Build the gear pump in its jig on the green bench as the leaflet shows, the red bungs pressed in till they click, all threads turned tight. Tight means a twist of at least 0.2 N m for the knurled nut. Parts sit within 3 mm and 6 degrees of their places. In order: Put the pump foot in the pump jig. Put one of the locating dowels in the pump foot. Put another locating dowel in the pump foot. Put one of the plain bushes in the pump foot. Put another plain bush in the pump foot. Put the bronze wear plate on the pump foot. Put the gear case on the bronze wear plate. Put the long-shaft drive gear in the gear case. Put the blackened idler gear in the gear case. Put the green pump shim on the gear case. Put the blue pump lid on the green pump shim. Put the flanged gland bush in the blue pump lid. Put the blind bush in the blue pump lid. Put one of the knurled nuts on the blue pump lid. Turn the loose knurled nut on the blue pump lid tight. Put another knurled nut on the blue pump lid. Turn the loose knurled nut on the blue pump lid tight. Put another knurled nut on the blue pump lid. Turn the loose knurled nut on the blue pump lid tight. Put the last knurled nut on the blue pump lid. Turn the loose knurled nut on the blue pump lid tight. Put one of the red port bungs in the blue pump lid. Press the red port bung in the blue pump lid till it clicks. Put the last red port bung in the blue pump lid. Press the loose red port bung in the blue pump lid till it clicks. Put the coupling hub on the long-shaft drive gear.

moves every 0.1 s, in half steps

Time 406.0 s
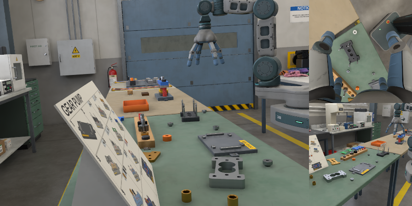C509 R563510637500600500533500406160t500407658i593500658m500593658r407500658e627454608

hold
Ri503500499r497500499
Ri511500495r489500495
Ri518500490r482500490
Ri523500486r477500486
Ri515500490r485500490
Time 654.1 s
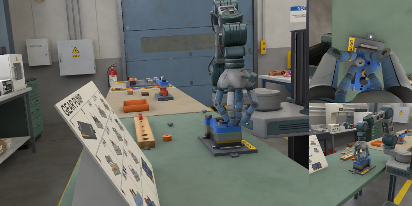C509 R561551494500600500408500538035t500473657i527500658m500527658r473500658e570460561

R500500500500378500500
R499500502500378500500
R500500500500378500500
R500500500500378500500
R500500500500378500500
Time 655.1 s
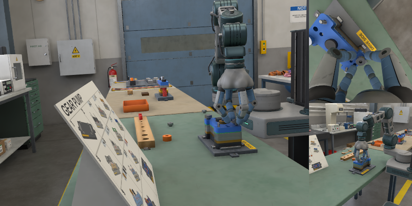C509 R561551494500600500526500404035t500473657i527500658m500527658r473500658e570461561

R500500500500378500500
R500500500500378500500
R500500500500378500500
R500500500500380500500
R500500500498380499500
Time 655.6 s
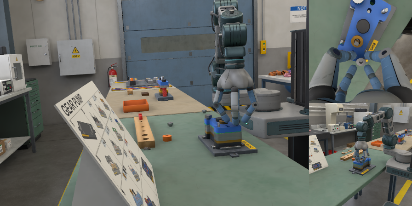C509 R561551494501600500598500481035t500473657i527500658m500527658r473500658e570461561

R500500500498378499500
R500500500499378502500
R502500501499378502500
R502504501500378500500
R500508500500386500500
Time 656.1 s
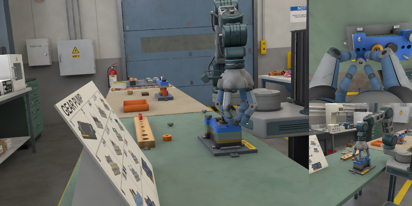C509 R561552494500600500561500580035t500473657i527500658m500527658r473500658e570460561

R500508500500428500500
R500502500
R500500500500496500500
hold
R500500500
Rt500504500i495500500m500495500r505500500
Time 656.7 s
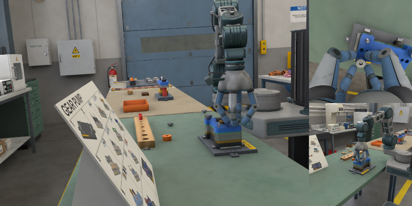C509 R561552494500600500542500591035t500473657i527500658m500527658r473500658e570461560

hold
Rt500504500i494500500m500495500r505500500
Rt500504500i494500500m500495500r505500500
Rt500504500i494500500m500495500r505500500
Rt500504500i499500500m500500499r505500500
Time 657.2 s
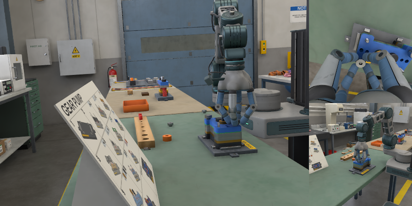C509 R561552494500600500542500591023t500480657i521500659m500522658r479500658e570461560

Rt500504500m500500499r500500499
Rt500501499i494500497m500494497r505500497
Rt500504497i487500494m500487495r511500495
Rt500508496i482500492m500482493r516500493
R500500500500508500500t500509495i482500491m500483492r517500492
R500498500500550500500t500508496
R500498500500594500500i483500492
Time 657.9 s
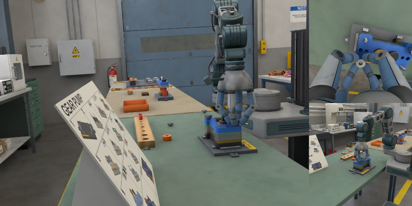C509 R561552494500600500548499588020t500481656i519500658m500520658r480500657e570461560

R500500500500616500500
R500500500500622500500
R500498500500622500500
R501500498500622500500
R501500498500622500500
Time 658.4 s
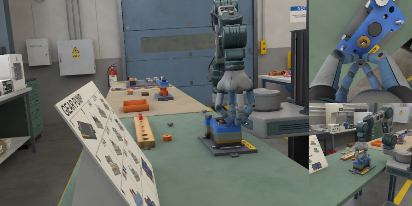C509 R561552494501600500600499501020t500481656i519500658m500520657r481500657e570460561

R499498497500622500500
R499498497502622501500e498510503
R499500497500622500500
R498500499500622500500
R499500497500622500500
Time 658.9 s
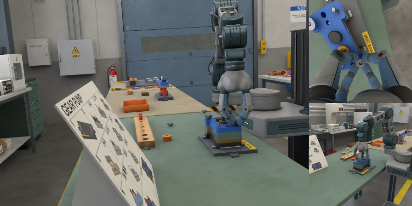C509 R561552494500600500535500406020t500481656i520500658m500520657r481500657e570461561

R499498497500622500500
R499498497500622500500
R499500497500622500500
R498500499500622500500
R498498499500622500500e498504503
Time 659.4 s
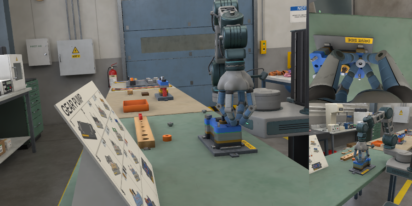C509 R561552494500600500431500427020t500481656i519500658m500520657r481500657e570461560

R498500499500622500500
R498500499500622500500
R498500499500622500500
R498500499500622500500
R498498499500622500500
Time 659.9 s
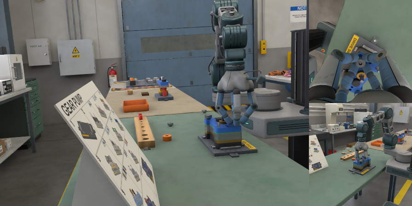C509 R561553494501600500404501530020t500481656i519500658m500520657r480500657e570461561

R498500499500622500500
R498500499500622500500
R498498499500622500500
R498500499500614500500t500506497i487500493m500488495r512500494
R498500499500574500500t500502499i495500498m500496498r504500498
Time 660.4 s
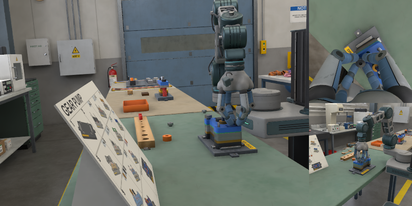C509 R561553494501600500482500598020t500481656i519500658m500520657r480500658e570460560

Rt500499500i501500500m500501500r499500500
Rt500497500i503500500m500503500r497500500
R500500500t500495500i505500500m500504500r496500500
Rt500493500i508500499m500505499r494500499
Rt500496501i506500500
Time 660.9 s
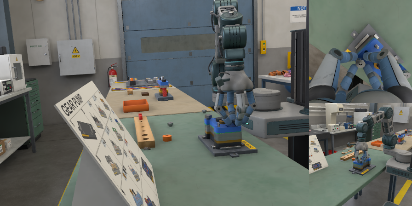C509 R561553494501600500495500600028t500477656i523500658m500524658r476500658e570460560

Rt500498501r497500500
R500498500500492500500i501500500m500501500
R500494500500452500500
R500492500500406500500r501500500
R500494500499382502500
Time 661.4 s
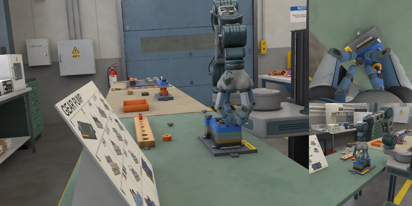C509 R561552494501600500461500592034t500474657i527500658m500527657r472500658e570460561

R500498500499378502500
R502498501500378500500t500499500
R500500500500378500500
R500500500500378500500
R500500500500380500500
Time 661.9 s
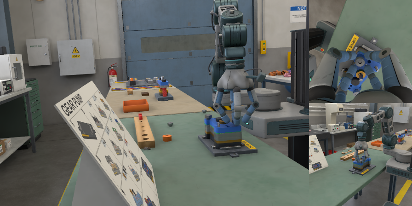C509 R561551494500600500401500516035t500473657i527500658m500527657r473500658e570460561

R500500500500380500500
R500500500500378500500e498510503
R499500502500378500500
R499500502500378500500
R500500500500378500500
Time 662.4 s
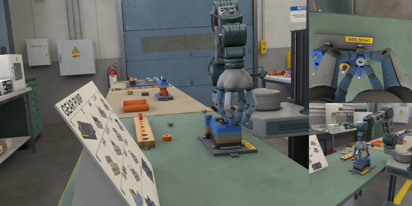C509 R561551494500600500451500413035t500473657i527500658m500527657r473500658e570461561

R501500498500378500500
R502500501500378500500
R500500500500378500500
R500500500500380500500
R500498500499380502500
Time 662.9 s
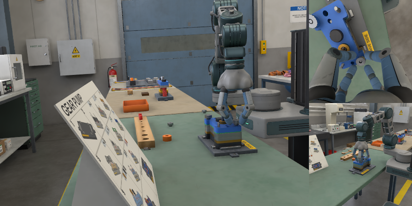C509 R561551494501600500556500417035t500473657i527500658m500527657r473500658e570461561

R500500500499378502500
R500500500500378500500
R500500500500378500500
R500500500500378500500
R500500500500378500500
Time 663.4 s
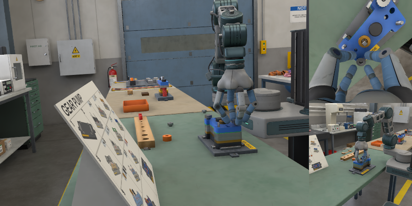C509 R561551494500600500599500515035t500473657i527500658m500527657r473500658e570460561

R500500500500378500500
R500504500500380500500
R501508503498388499500
R499508502498428499500
R500502500499472502500
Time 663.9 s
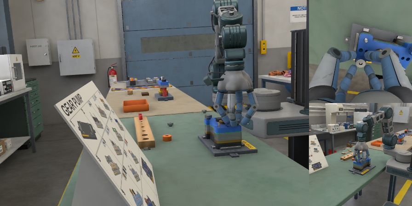C509 R561553494501600500544500590035t500473657i527500658m500527657r473500658e570460560

hold
R500500500500500500500
R499500502
hold
Rt500505500i495500500m500496500r505500500
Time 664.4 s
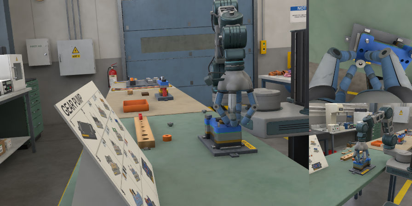C509 R561552494500600500542500591035t500473657i527500658m500527657r473500658e570460560

hold
Rt500505500i495500500m500496500r505500500
Rt500505500i495500500m500496500r505500500
Rt500505500i495500500m500496500r505500500
Rt500505500i495500500m500496500r503500500
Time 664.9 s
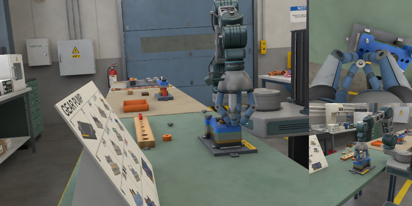C509 R561552494500600500542500591023t500480658i521500658m500522657r479500658e570460560

Rt500502499i497500498m500498499r504500498
Rt500505497i491500495m500492496r510500495
Rt500508495i486500492m500487493r515500492
Rt500506496i489500494m500490495r512500494
R500498500500508500500t500506497i490500495r511500495
R500498500500550500500e498506503
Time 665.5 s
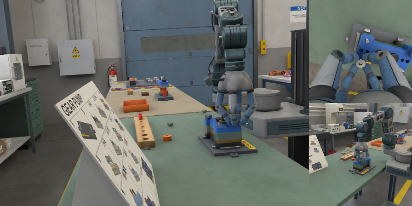C509 R561553494500600500544500590020t500481656i520500657m500521657r480500657e570460560

R500498500500594500500
R500498500500616500500
R500500500500622500500t500507497i487500495m500488495r513500494
R500498500500622500500t500508497i486500494m500487494r515500493
R500498500500622500500t500509496i485500493m500486493r515500492
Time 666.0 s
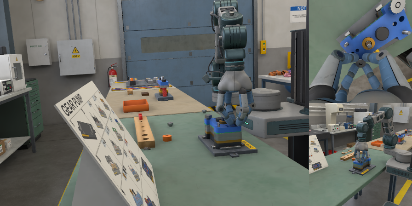C509 R561553494500600500599500512020t500481657i520500657m500521657r480500657e570461561

R501500498500622500500
R501498498500622500500
R501498498500622500500
R499498497500622500500e497506501
R499498497500622500500
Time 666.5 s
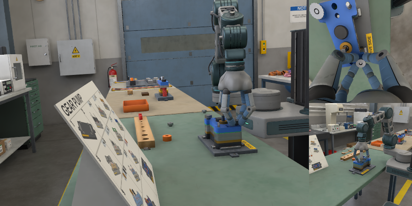C509 R561553494500600500555500416020t500481657i520500657m500520656r481500657e570461561

R499498497500622500500
R499498497500622500500
R499498497498622499500
R499498497498622499500
R499498497500622500500
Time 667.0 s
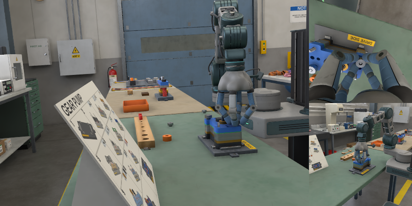C509 R561553494500600500449500414020t500481657i520500657m500520656r481500657e570461561

R498498496500622500500
R497498498500622500500
R498498499500622500500
R498498499500622500500
R498498499499622502500
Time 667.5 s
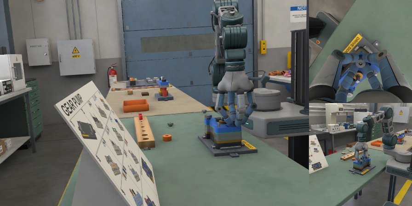C509 R561553494501600500400501508020t500481657i519500657m500520656r480500657e570460560

R498498499499624502500
R498498499500624500500
R498498499500622500500
R498498499500622500500
R498498499500614500500t500506497i489500495m500490496r512500495
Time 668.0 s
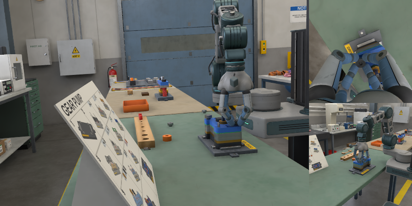C509 R561553494500600500453500588020t500481657i519500657m500520656r480500657e570460560

R498498499500572500500t500502499i496500498m500497498r504500498
R500498500500528500500t500499500i501500500m500501500r499500500
Rt500497500i503500500m500503500r497500500
Rt500495500i505500500m500504500r495500500
Rt500493500i507500500m500506500r494500500
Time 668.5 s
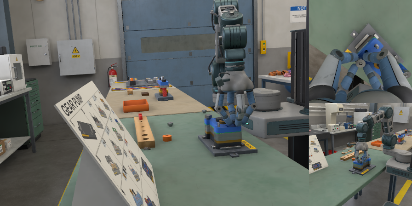C509 R561553494501600500496500600025t500479657i521500657m500523657r478500658e570460560

Ri505500500m500503500r496500500
hold
R500500500500490500500
R500496500500450500500
R500490500500406500500
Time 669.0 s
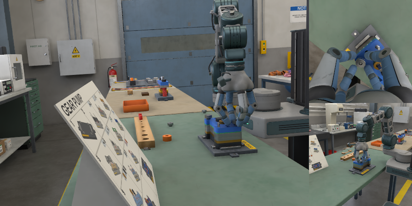C509 R561552494501600500481500598035t500473657i527500657m500527657r473500658e570460560

R499492502500384500500
R499496502500378500500
R500500500500378500500
R500500500500378500500
R500500500500378500500
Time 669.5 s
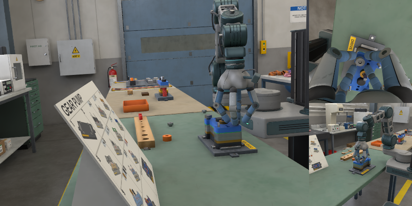C509 R561551494500600500404500528035t500473657i527500657m500527657r473500658e570459560

R500500500500378500500
R500500500500380500500
R500500500500380500500
R500500500500378500500
R500500500500378500500
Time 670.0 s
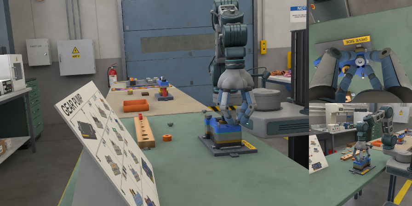C509 R561551494500600500432500426035t500473657i527500657m500527657r473500658e571459560

R500500500500378500500
R499500502500378500500
R499500502500378500500
R500500500500378500500
R500500500500378500500
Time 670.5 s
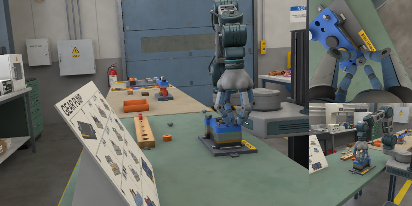C509 R561551494500600500537499407035t500473657i527500657m500527657r473500658e570459561

R500500500500380500500e497514505
R500500500500380500500
R502500501499378502500
R501500498499378502500
R500500500500378500500
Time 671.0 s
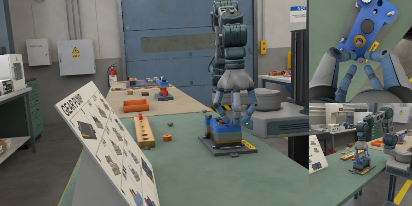C509 R561551494500600500600500492035t500473657i527500657m500527657r473500658e570461561

R499498502500378500500
R500500500500378500500
R501504498500378500500
R500508500500388500500
R500506500500428500500
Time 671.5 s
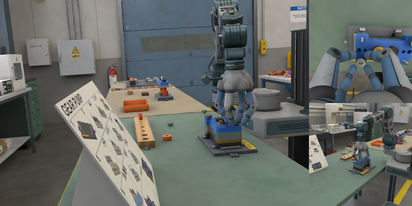C509 R561552494500600500553499585035t500473657i527500657m500527657r473500658e570461560

hold
hold
R499500502498500499500
hold
hold
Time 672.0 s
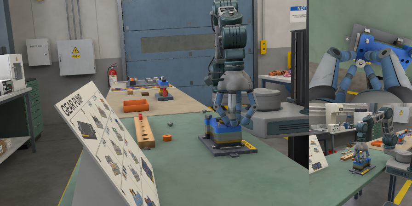C509 R561552494501600500542500591035t500473657i527500657m500527657r473500658e570461561

Rt500504501i495500500m500496501r505500500
hold
Rt500504500i495500500m500496500r505500500
Rt500506500i495500500m500494500r506500500
Rt500506500i495500500m500494500r506500500
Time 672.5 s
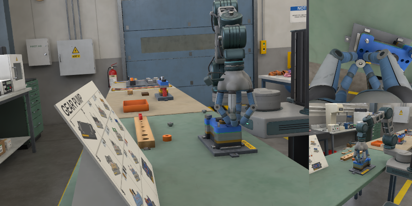C509 R561552494501600500542500591026t500478658i522500657m500523658r478500658e570461561

Rt500505500i495500500m500499500r501500500
Rt500501499i498500499m500497498r503500498
Rt500505497i493500496m500491495r509500495
Rt500508496i489500494m500486494r514500494
hold
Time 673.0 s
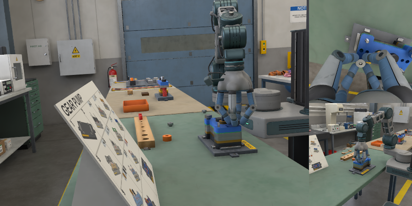C509 R561553494501600500542500591020t500481657i519500657m500521658r480500658e570461561

R500500500499508502500t500507497
R500500500500550500500
R500500500500594500500
R500500500502616501500i489500495m500487494r513500494
R500500500502622501500t500508496i487500494m500485493r515500493
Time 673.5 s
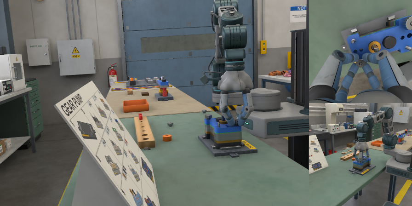C509 R561553494500600500590500544020t500481657i519500657m500521658r480500658e570460561

R501500498500622500500t500509496i485500493m500484492r516500492e499506502
R501500498500622500500m500483492r517500492
R501500498500622500500i484500492r516500492
R499500497500622500500
R499500497500622500500m500484492
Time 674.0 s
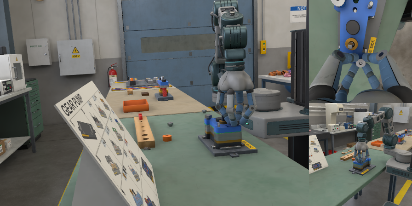C509 R561553494500600500579500439020t500481657i519500657m500520658r481500658e570461561

R499500497500622500500
R499500497500622500500
R499498497500622500500
R499500497500622500500e498504503
R499500497500622500500
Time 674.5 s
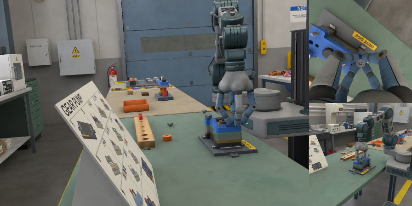C509 R561553494500600500480501402020t500481657i519500657m500520657r481500658e570461560

R499498497498622499500
R498500496498622499500
R498498499500622500500
R498498499500622500500
R497500498500622500500
